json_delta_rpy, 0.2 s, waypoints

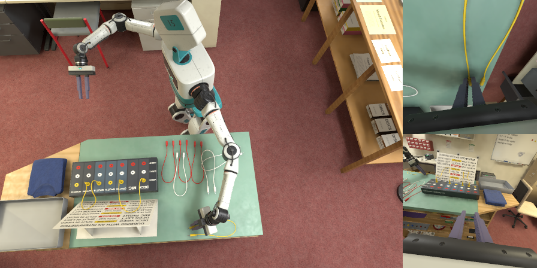R 631 -94 199, 34 80 -49, 92 -39 0, 26. L 354 780 17, 50 -5 -87, 11 99 0, 11. Base. Camera 377 839 1507, -18 -33 -93, -91 42 2

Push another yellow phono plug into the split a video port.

{"right": {"position": {"x": 0.1, "y": 0.2, "z": 0.0}}, "left": {"position": {"x": 0.0, "y": 0.0, "z": 7.0}, "rotation": {"roll": 0.0, "pitch": 0.2, "yaw": 0.0}, "grip": 0.00}, "base": {"forward": 0.3, "left": 0.0, "turn_left": 0.0}}
